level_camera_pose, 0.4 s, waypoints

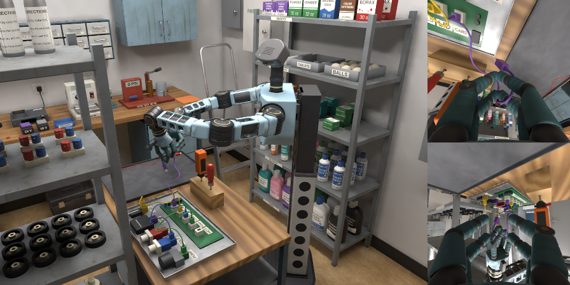R -218 705 1545, -6 47 -88, 100 0 -7, 31, tips 18 -24 131, 19 24 131, -19 23 131, -19 -23 131. L -222 683 1394, 15 97 21, -81 0 59, 0, tips 19 3 132, 19 -7 133, -19 -6 132, -19 5 132. Base. Camera 884, -1 40 91, 100 2 0
R446676636494547412600500493031t500500500i500500500m500500500r500500500 L444671598515597521419500559000t500500500i500500500m500500500r500500500 B500500500

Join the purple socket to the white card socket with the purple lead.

Rt500499500m500501500 L445671600516597521421499562000t500486493i500523488m500518491r500482491
